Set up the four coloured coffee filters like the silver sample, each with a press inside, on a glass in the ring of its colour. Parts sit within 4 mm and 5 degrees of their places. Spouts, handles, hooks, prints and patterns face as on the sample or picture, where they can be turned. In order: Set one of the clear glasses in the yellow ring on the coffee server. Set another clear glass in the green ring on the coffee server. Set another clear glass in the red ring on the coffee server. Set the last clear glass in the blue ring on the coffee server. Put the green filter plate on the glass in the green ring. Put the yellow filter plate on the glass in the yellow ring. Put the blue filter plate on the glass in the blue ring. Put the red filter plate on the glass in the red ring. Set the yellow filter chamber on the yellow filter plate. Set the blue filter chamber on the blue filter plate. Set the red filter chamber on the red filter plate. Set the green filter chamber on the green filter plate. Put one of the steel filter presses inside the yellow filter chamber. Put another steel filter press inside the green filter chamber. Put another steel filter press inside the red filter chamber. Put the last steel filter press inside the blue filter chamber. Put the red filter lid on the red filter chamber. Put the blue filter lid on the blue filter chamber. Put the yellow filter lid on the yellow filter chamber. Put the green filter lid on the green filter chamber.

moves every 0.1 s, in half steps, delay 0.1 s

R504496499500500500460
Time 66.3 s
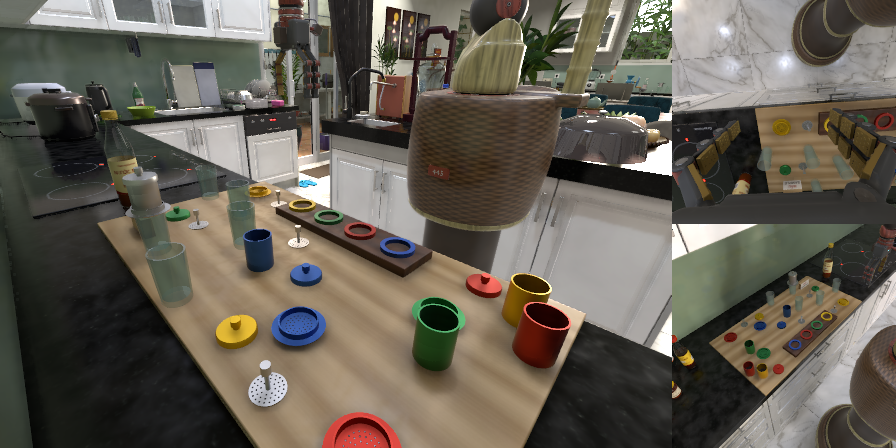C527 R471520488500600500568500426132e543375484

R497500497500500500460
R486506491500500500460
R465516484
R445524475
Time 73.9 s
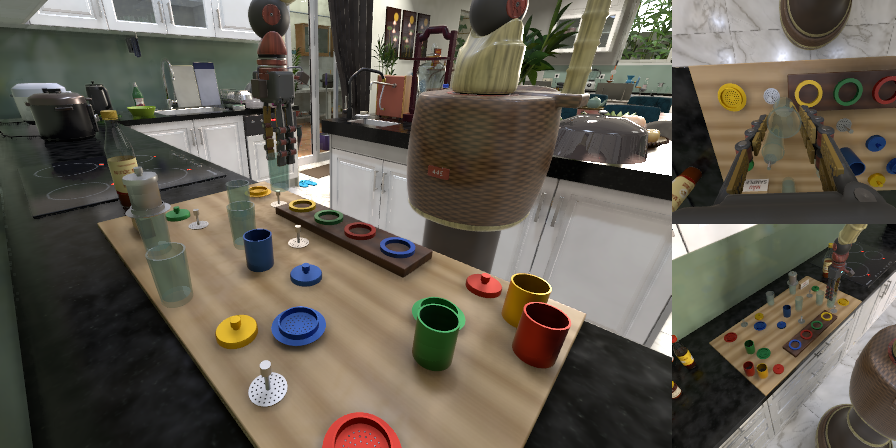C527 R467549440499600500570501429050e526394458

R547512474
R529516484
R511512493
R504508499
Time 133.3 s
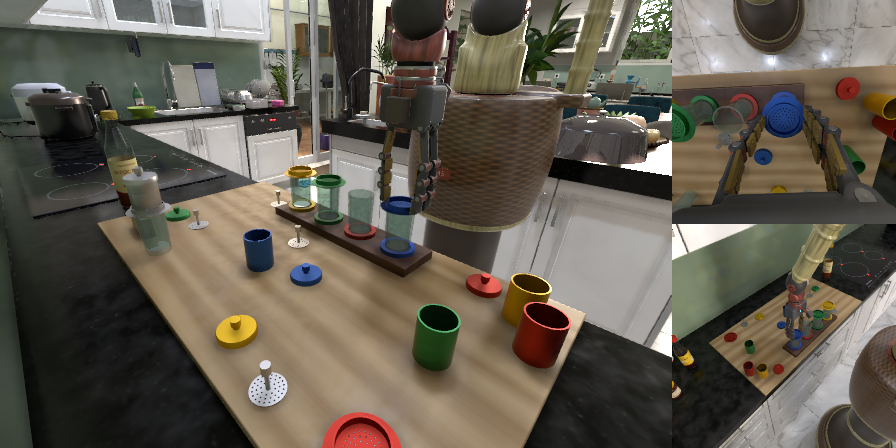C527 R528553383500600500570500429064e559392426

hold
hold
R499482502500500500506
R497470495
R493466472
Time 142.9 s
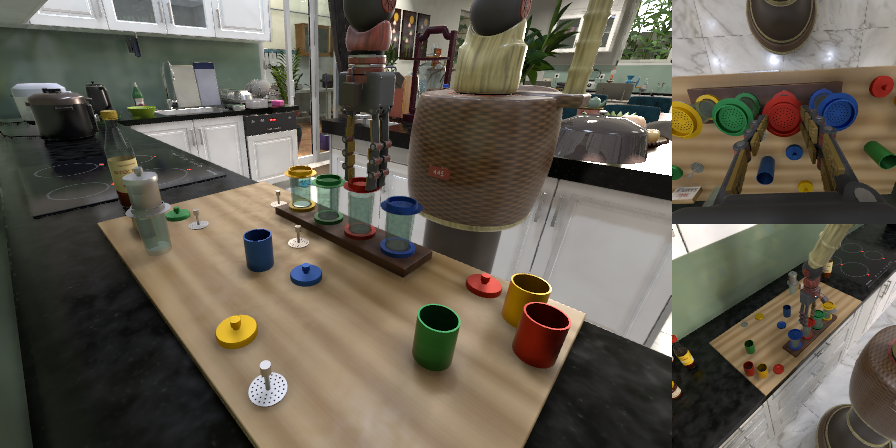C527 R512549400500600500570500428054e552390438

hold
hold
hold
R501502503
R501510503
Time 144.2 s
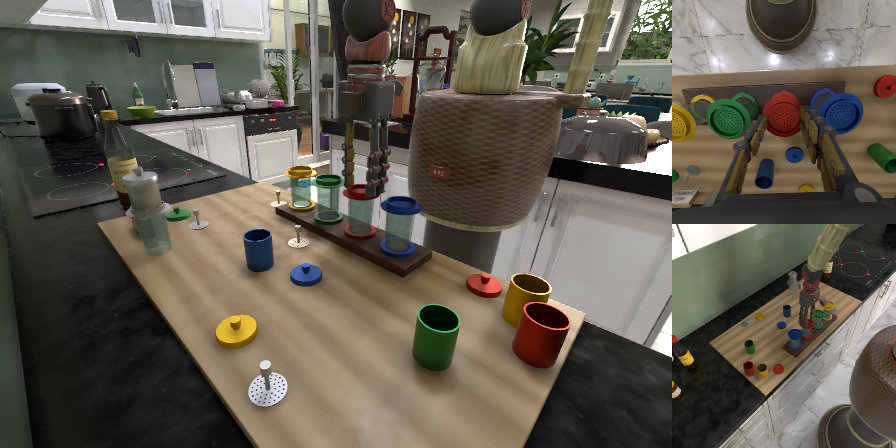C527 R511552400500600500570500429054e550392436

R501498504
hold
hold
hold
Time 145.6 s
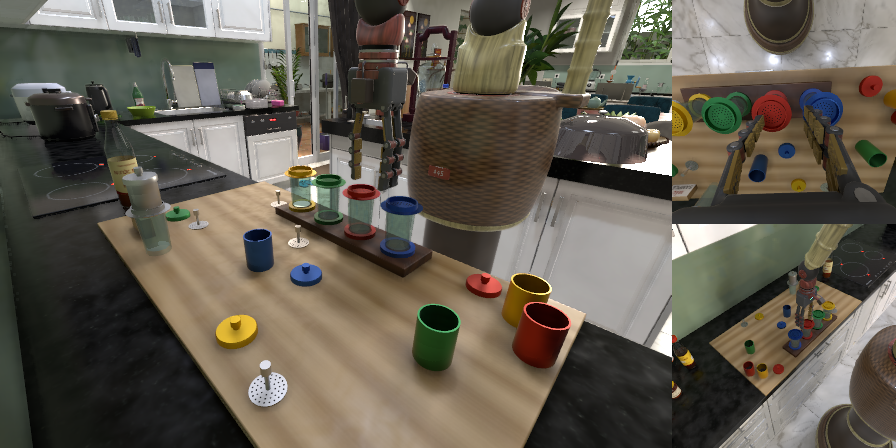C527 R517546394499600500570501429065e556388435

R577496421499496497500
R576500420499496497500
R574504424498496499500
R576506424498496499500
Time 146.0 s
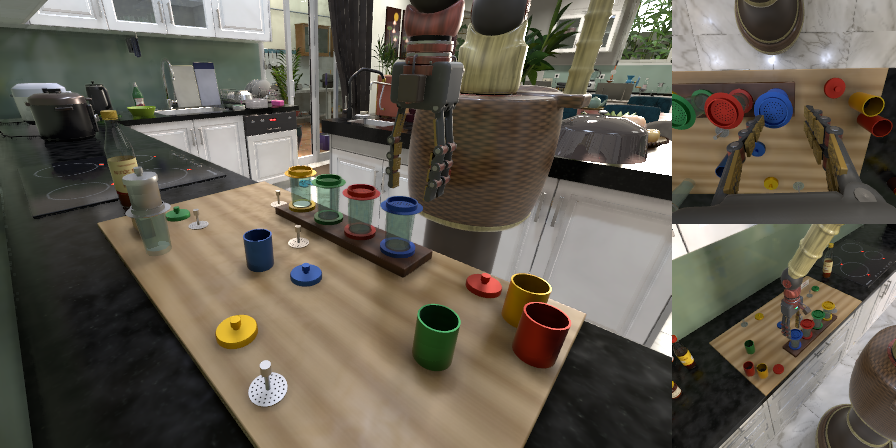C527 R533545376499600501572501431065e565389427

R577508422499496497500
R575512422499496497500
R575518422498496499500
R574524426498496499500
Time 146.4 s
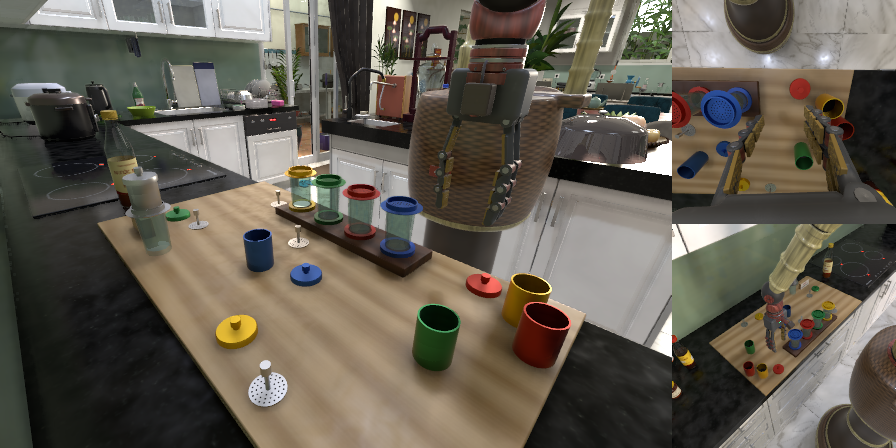C527 R549548359499600501574501433065e573393416

R565534433499496497500
R553540444497496497500
R535538465
R518530485
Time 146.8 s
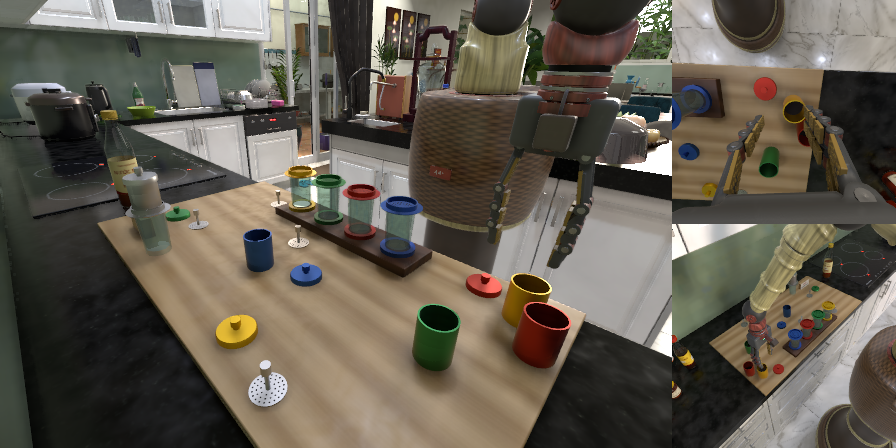C527 R564555343499600501576501435065e579402405

R505522497498500499500
R499512502
R499504504
hold
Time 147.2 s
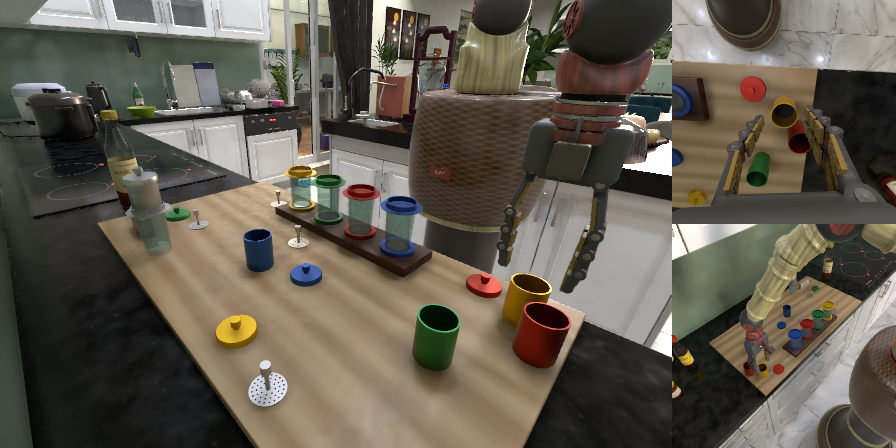C527 R566561341500600501576501436065e580406401

hold
R501506503
R499516502
R499522502
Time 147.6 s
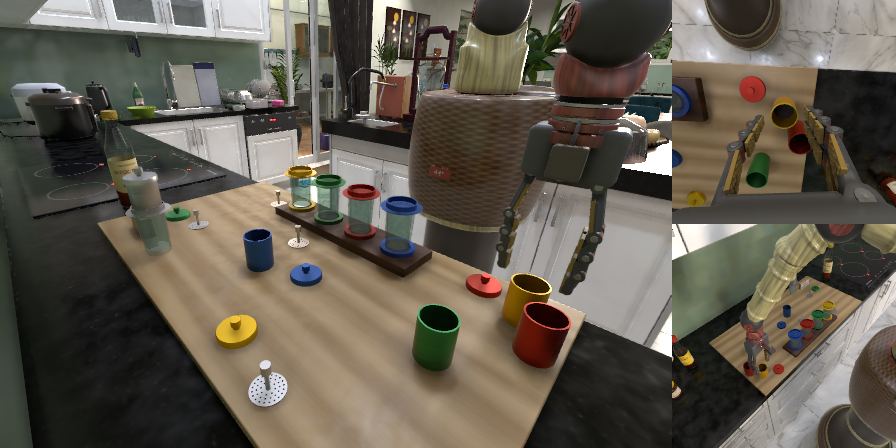C527 R566562341500600500576500436065e580407401

R499522502
R501520504
R501514504500500500460
R501508504500500500460
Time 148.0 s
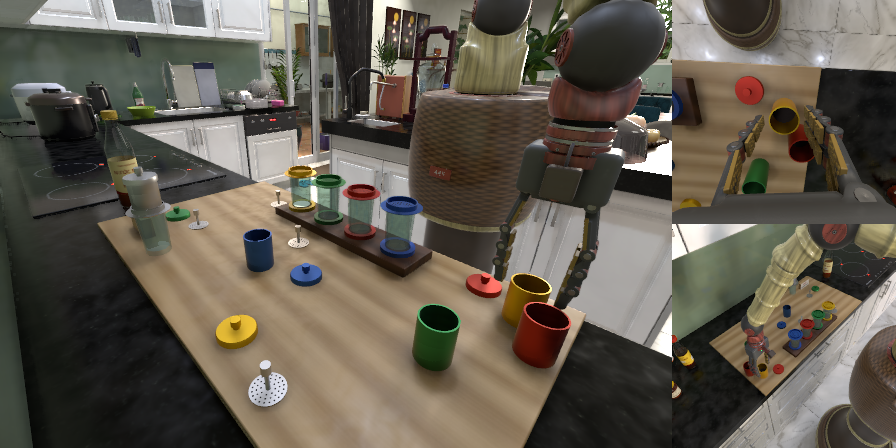C527 R566567341500600500576500436065e579411399

R501504504498500499460
hold
Re499504483
R499496502500500500460
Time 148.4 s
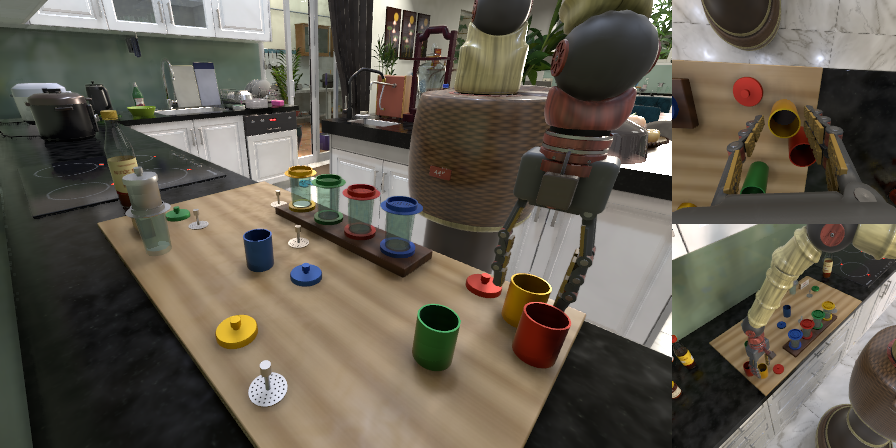C527 R566569341500600500576500435063e579412398

R499498502500500500460
R501496503500500500460
R501496504500500500490
R501496504500500500490
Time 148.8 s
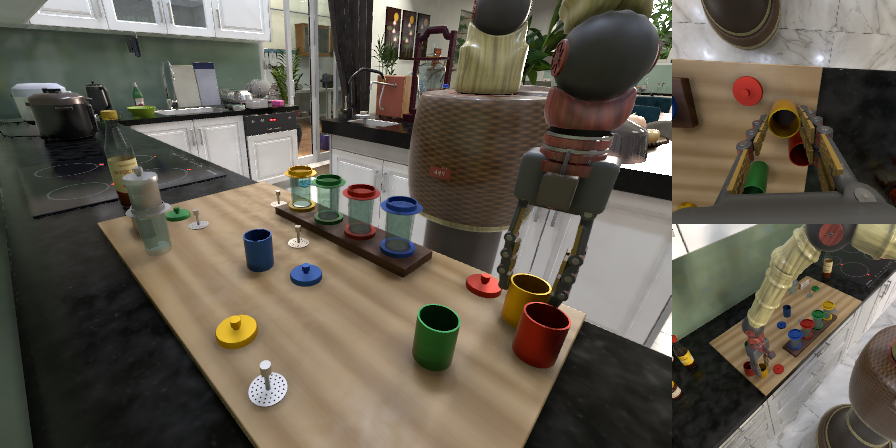C527 R566569341500600500576500435048e579412397

R499496504500500500490
hold
hold
R501496503
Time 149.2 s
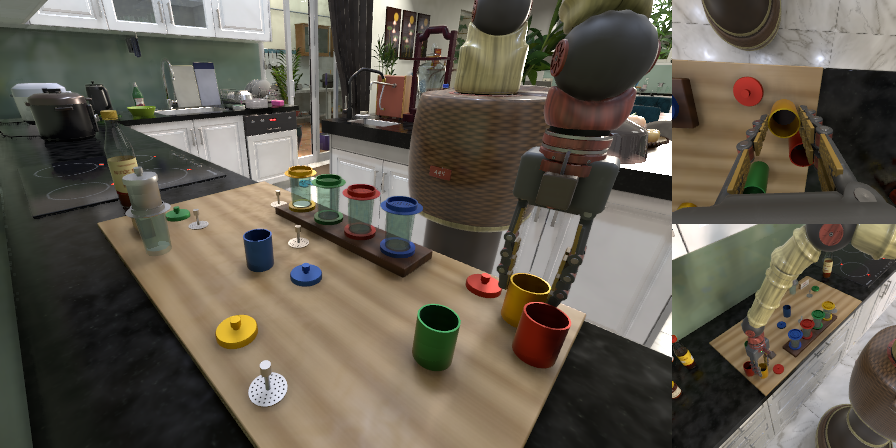C527 R566569341500600500576500435047e579412397

hold
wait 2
R499480504
R498462506
R492440510
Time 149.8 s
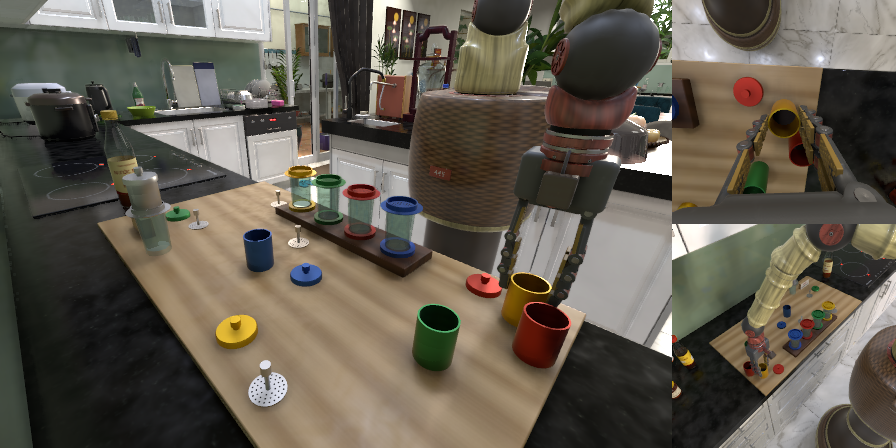C527 R566568341500600500576500435047e579411398

R485424520
R471414535
R459416547
R446428560502502501500
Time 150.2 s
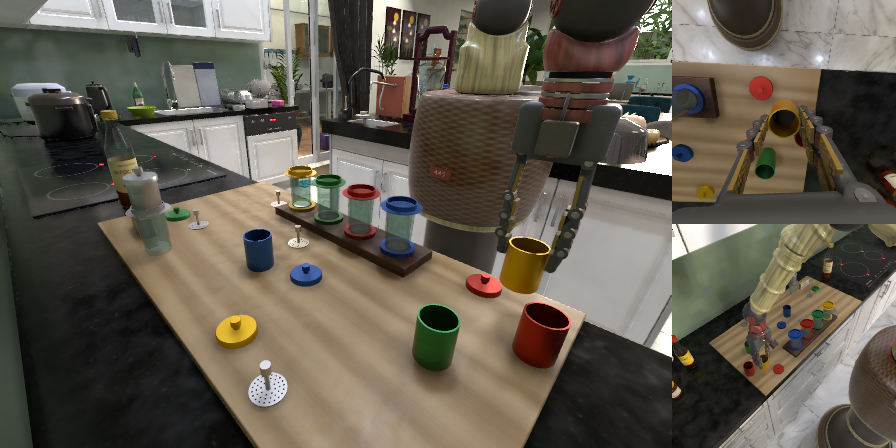C527 R562553345500600499576500435047e578399407

R437440567
R431452572502502501500
R428462575502504501500
R427472579
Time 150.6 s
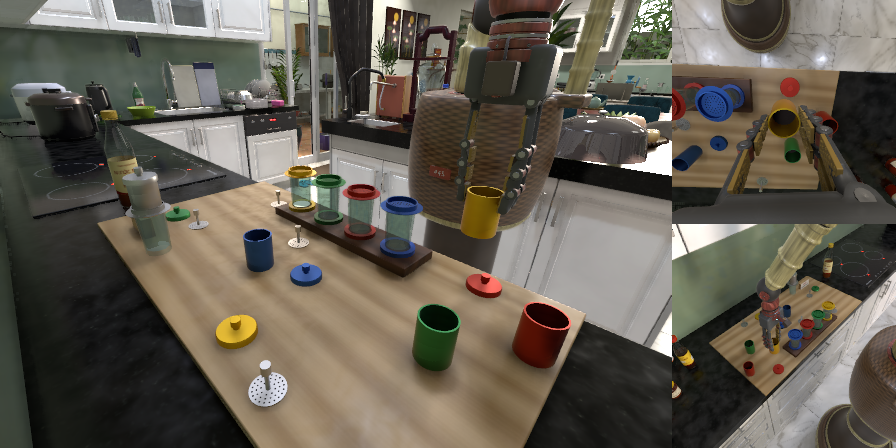C527 R549540358500600499576499435047e574389420

R426478581
R426482581501502503500
R426486581501504503500
R426492583
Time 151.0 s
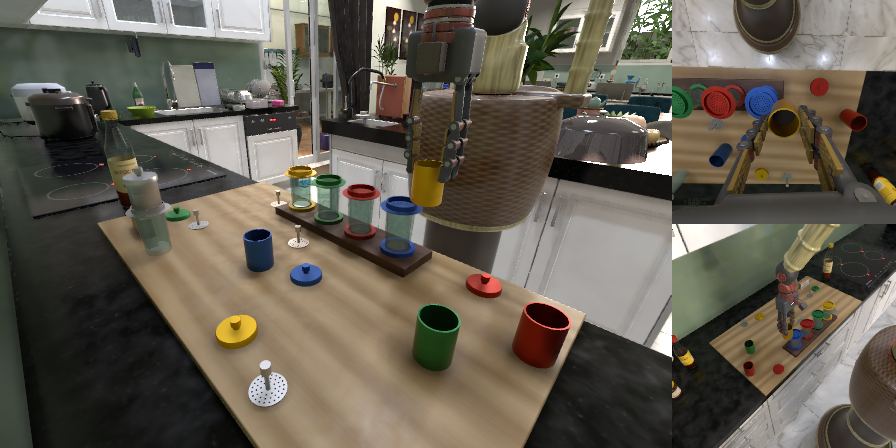C527 R533535375500600499574499433047e567383431

R426496583502502501500
R424498582502502501500
R424498582
R425500584501504503500
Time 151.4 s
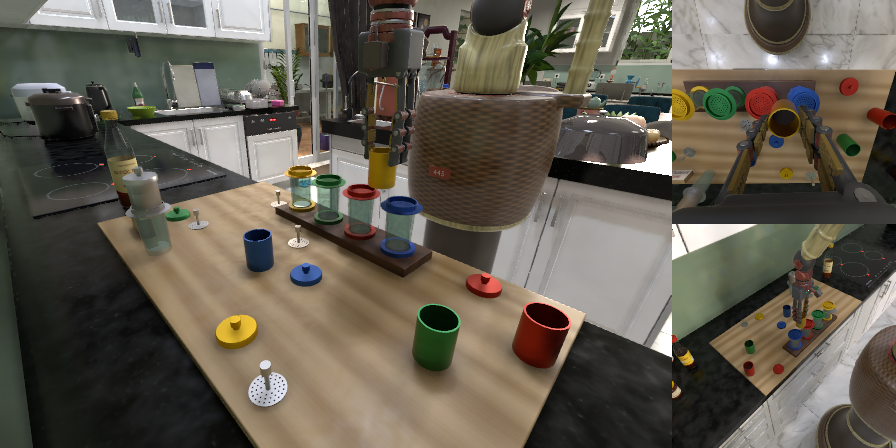C527 R517535392501600500573499432047e560382440

R426502583
R426502583
R424502582502502501500
R424502582
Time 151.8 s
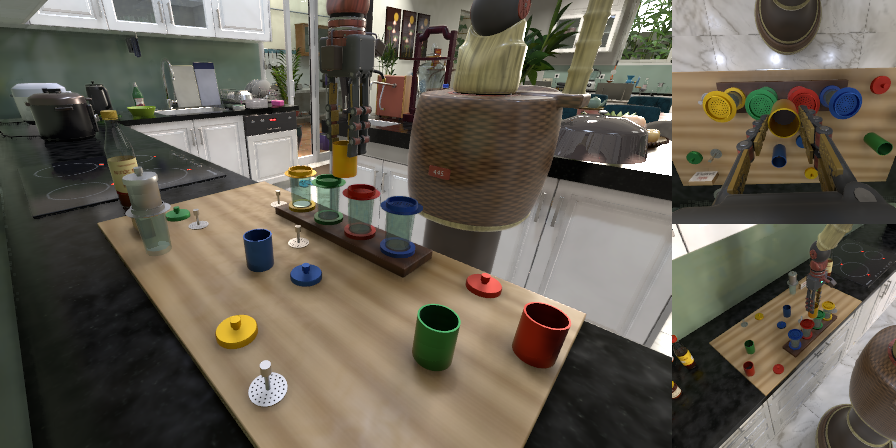C527 R501535410500600500572500430047e552382448

R424502580501502503500
R433504574501504503500
R442504565
R456504549
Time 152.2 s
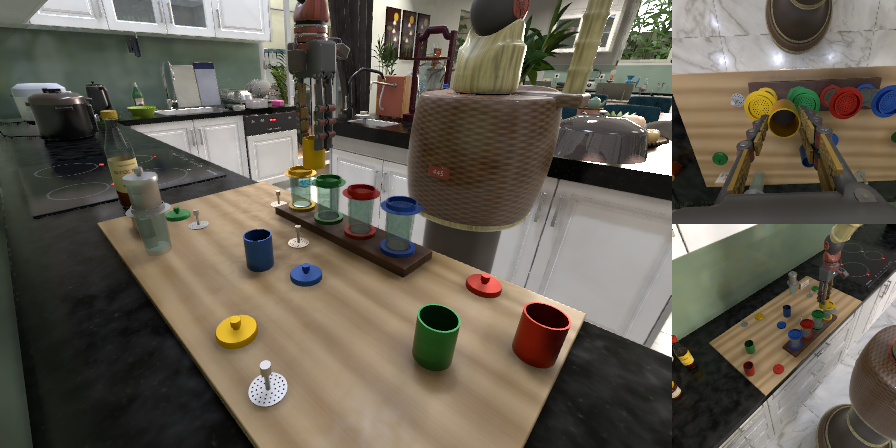C527 R485536426500600499570499429047e544384455

R473504531
R487504514
R496504505
R501502503
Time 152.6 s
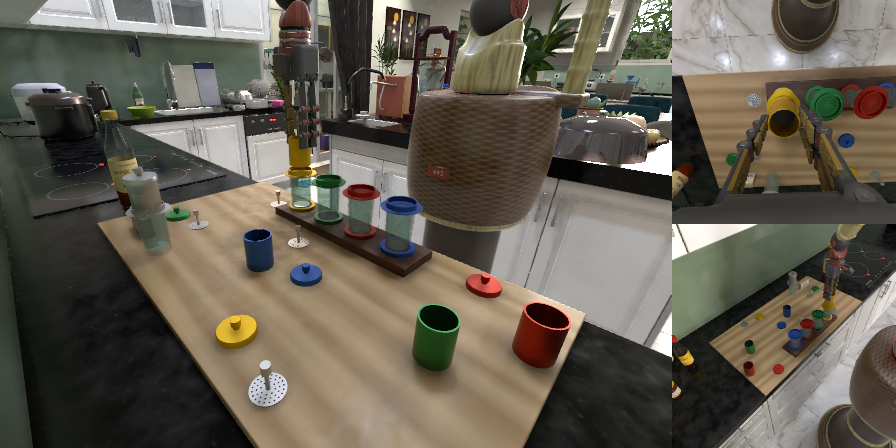C527 R478538434500600500570500429047e540386458

hold
hold
R502496501
hold
hold
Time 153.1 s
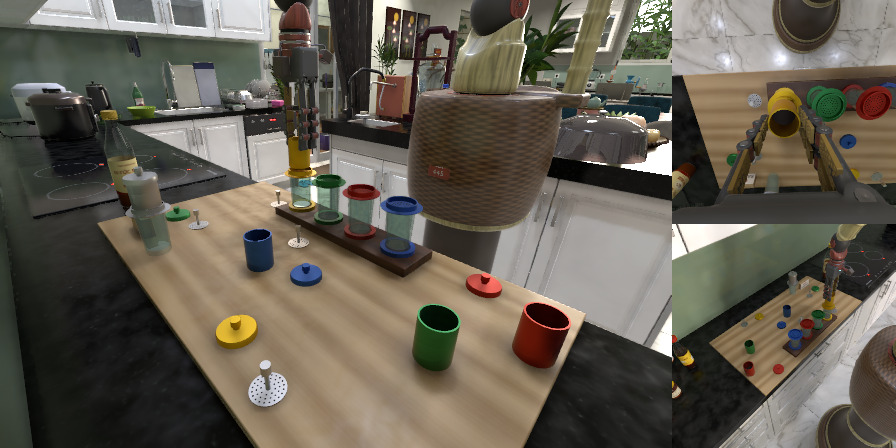C527 R478538434500600500570500429047e539387458

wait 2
R504496499
hold
R504496499
hold
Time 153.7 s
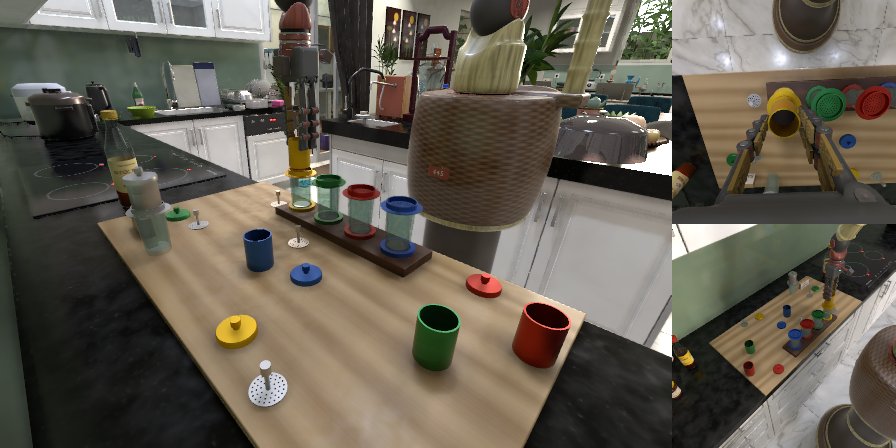C527 R478538434500600500570500429047e539386458

hold
R502504501
R502512501
R502516501
R502512501
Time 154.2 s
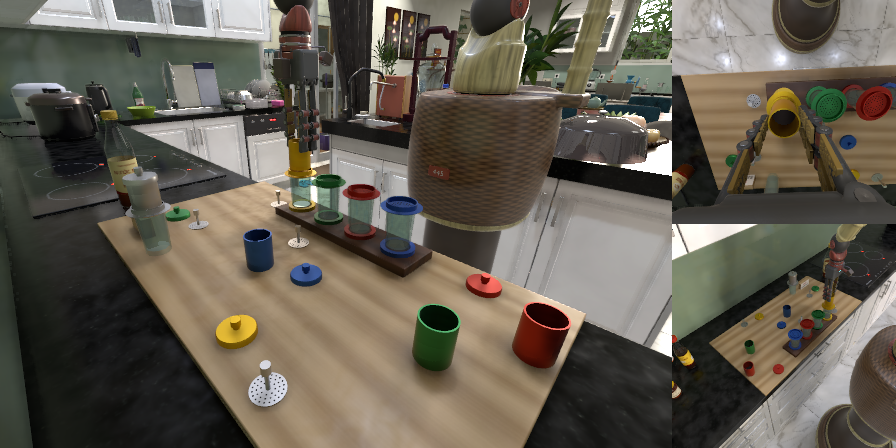C527 R478540434500600500570500429047e538387458

R504508501
R503504503
hold
hold
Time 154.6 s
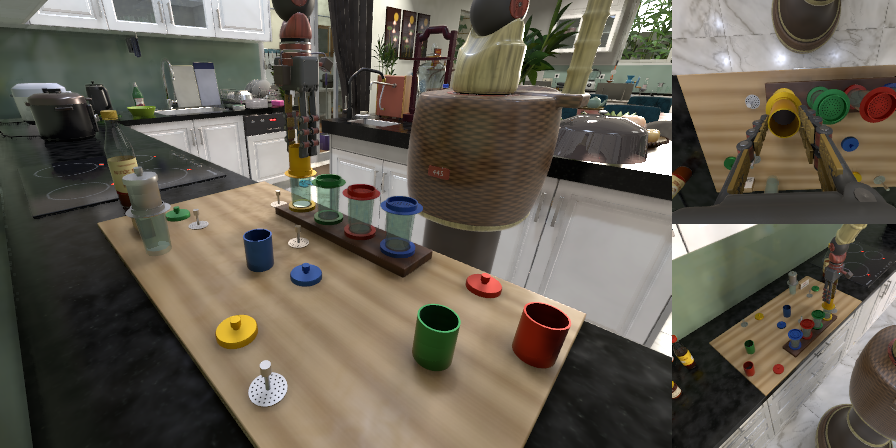C527 R478542434500600500570500429047e537389457

hold
R502500501500500500512
hold
R504498501
hold
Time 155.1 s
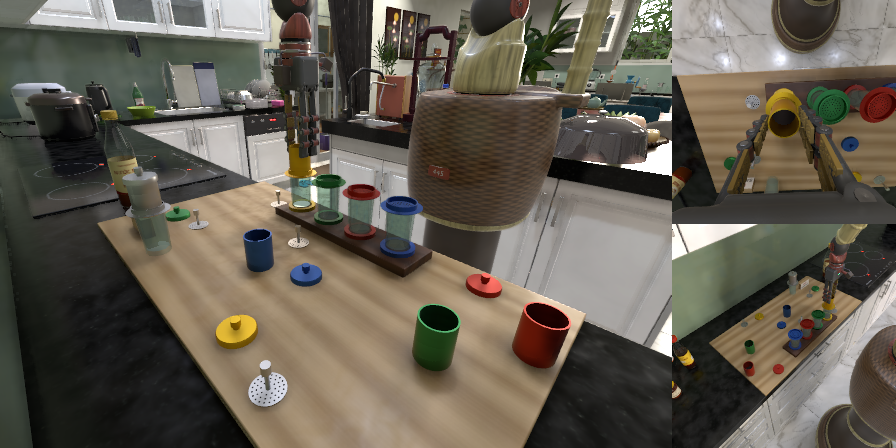C527 R478542434500600500570500428047e537389457

hold
R502496501
hold
hold
R502484501
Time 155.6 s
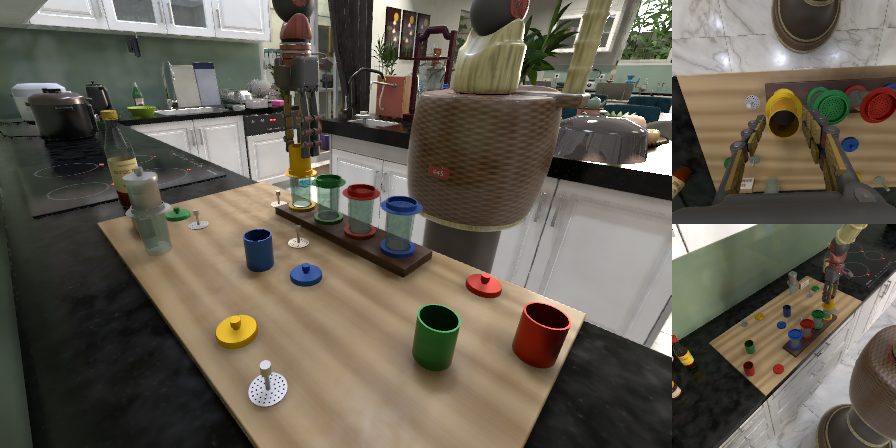C527 R478542434500600500570500429059e537389457

R503468499500500500506
R501454492
R498452480
R492466455
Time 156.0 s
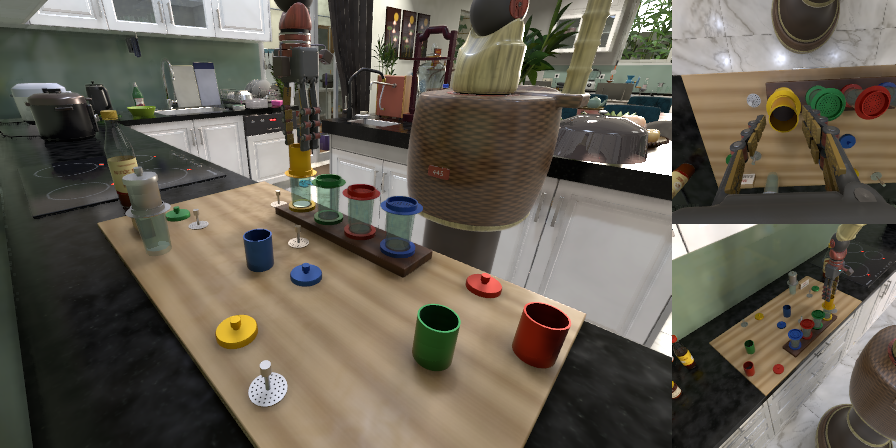C527 R478537433500600500570500429059e540386458

R485486432
R481508413
R479524406
R481534407
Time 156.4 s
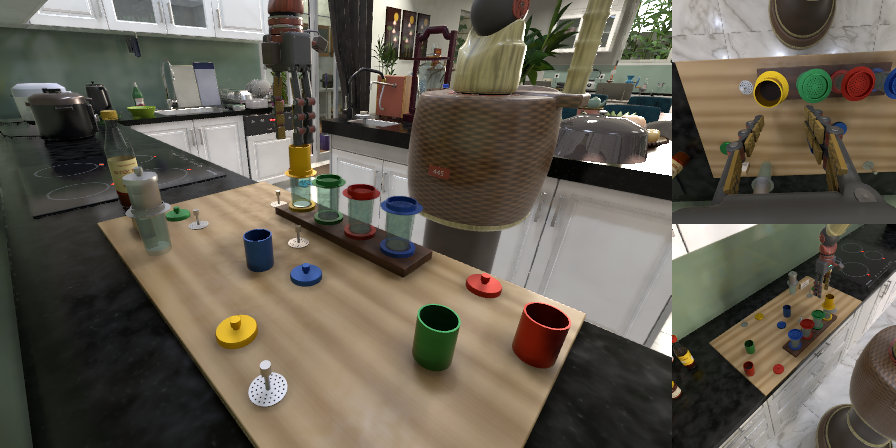C527 R475534420500600501570500428065e539388452

R482538409
R481540411
R481542411
R479544411
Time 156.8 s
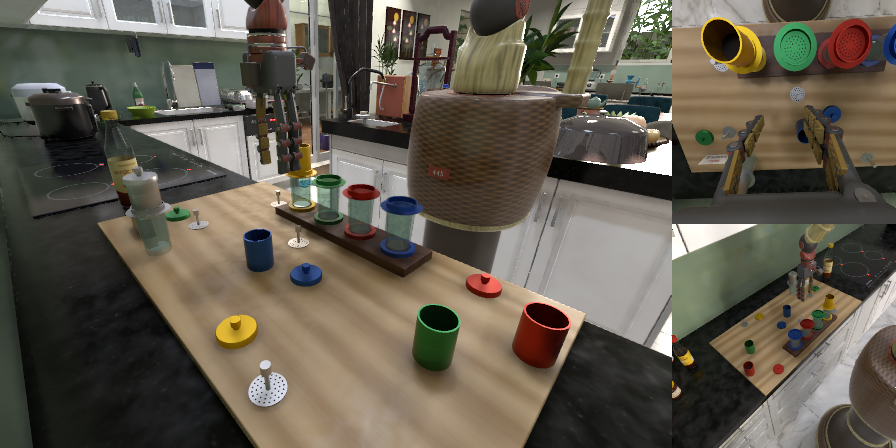C527 R470542399500600501570501429065e532398439

R480546415
R482548428
R489548446
R494540468
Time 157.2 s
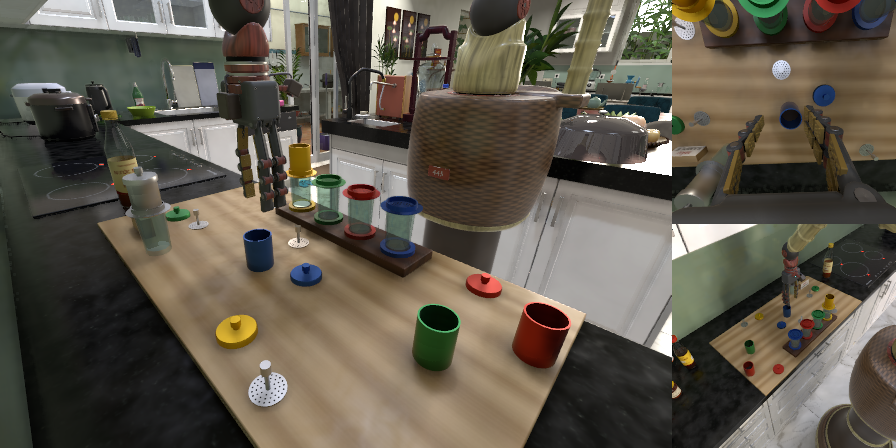C527 R465553381500600501570501428065e527412427

R498528489
R498516499
R501508503
R501502503
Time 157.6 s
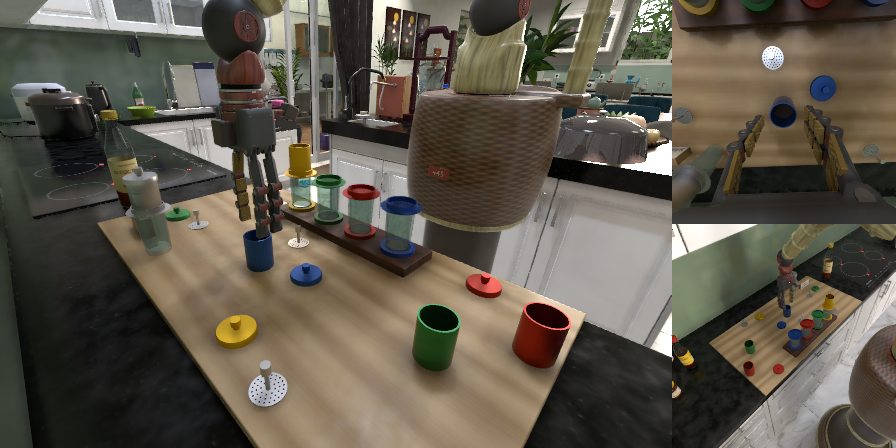C527 R464561376500600501570500428065e525418423

R501500503
hold
hold
hold
hold
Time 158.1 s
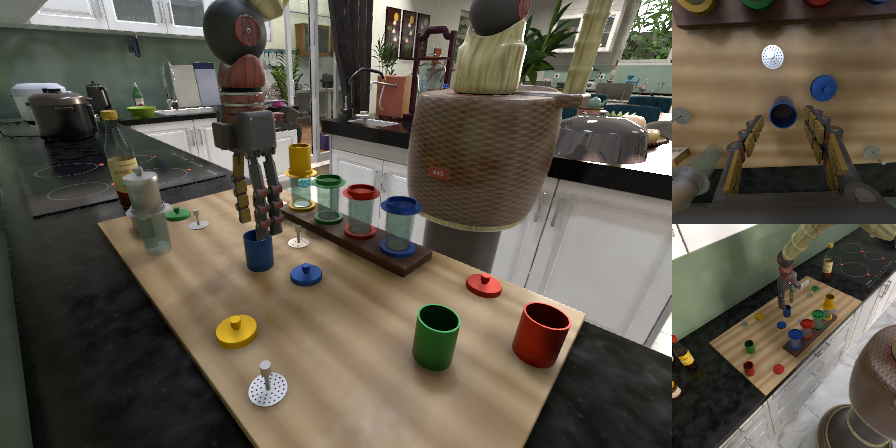C527 R464561376500600500570500428066e524419423

hold
R501496504
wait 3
R499506502
R499516502
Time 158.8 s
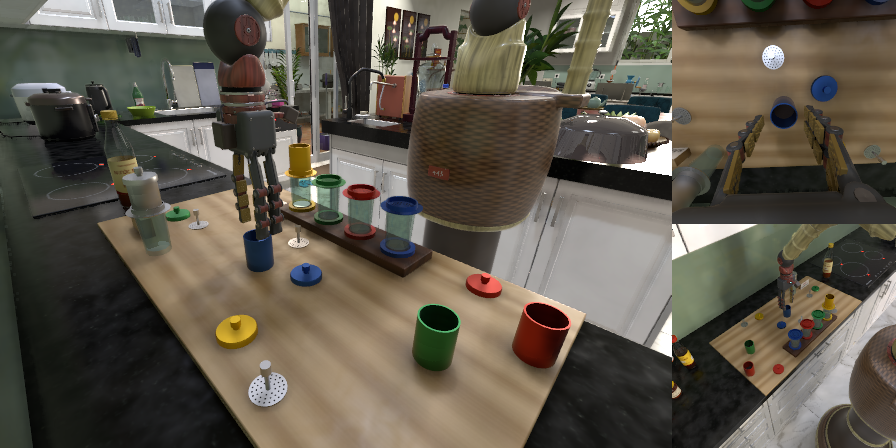C527 R464561376500600500570500428065e524419423

R501522503
R501522503
R501520503
R501514503500500500460
